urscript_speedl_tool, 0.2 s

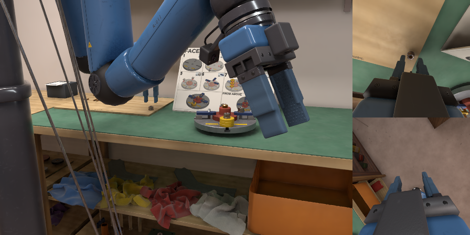R 138 112 395, 33 89 -31, -68 0 -73, 57. L -112 282 1354, 0 100 -1, 98 0 -19, 33. Base. Camera 337, 0 26 97, 100 1 0

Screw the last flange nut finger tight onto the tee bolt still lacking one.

speedl(in_tool([0.000, 0.000, 0.000, 0.00, 0.00, 0.00]), a=5) # right
rq_move(100) # right
speedl(in_tool([0.000, -0.003, 0.001, 0.00, 0.00, -0.02]), a=5) # left
rq_move(166) # left
set_base([0.000, 0.000, 0.00])
